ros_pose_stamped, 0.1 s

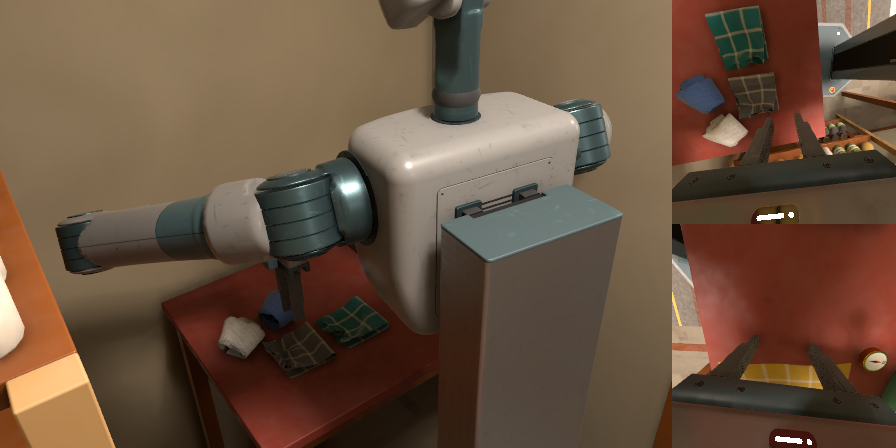R 449 -263 27, 1 -5 -100, 100 6 0, 93. L 369 180 194, -7 0 -100, -99 -14 7, 39. Base. Camera -601 459 980, 80 -33 -50, -41 -91 -7
right_pose: {position: {x: 0.4494, y: -0.2630, z: 0.0275}, orientation: {x: 0.686, y: 0.727, z: -0.017, w: 0.021}}
right_gripper: {position: 0.0926}
left_pose: {position: {x: 0.3694, y: 0.1799, z: 0.1936}, orientation: {x: 0.753, y: -0.657, z: -0.026, w: 0.024}}
left_gripper: {position: 0.0389}
base: {forward: 0.0000, left: 0.0000, turn_left: 0.000}

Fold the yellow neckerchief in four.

right_pose: {position: {x: 0.4498, y: -0.2652, z: 0.0426}, orientation: {x: 0.735, y: 0.678, z: -0.012, w: 0.021}}
right_gripper: {position: 0.0846}
left_pose: {position: {x: 0.3694, y: 0.1800, z: 0.1936}, orientation: {x: 0.753, y: -0.657, z: -0.026, w: 0.024}}
base: {forward: 0.0000, left: 0.0002, turn_left: 0.000}
